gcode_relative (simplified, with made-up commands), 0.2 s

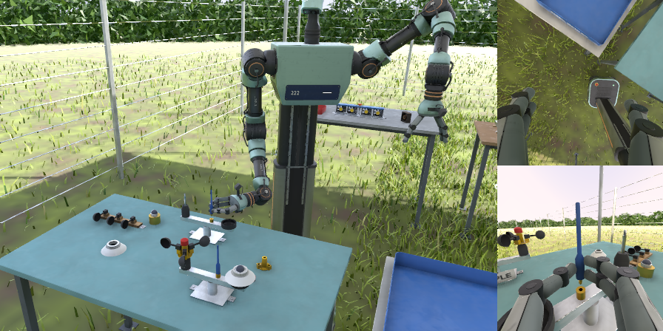R 303 -420 131, 43 -90 -2, -90 -43 2, 8, tips 0 -13 145, 12 13 146, -12 12 146. L 411 362 452, 0 0 -100, 0 -100 0, 126, tips 0 75 145, 12 -74 147, -12 -74 147. Base. Camera 1755 -443 885, -93 10 -36, 10 99 2

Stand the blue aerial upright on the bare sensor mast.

T1 G91 G1 X-0.4 Y-0.1 Z-3.7 A0.4 B-0.1 C0.0 S0.0
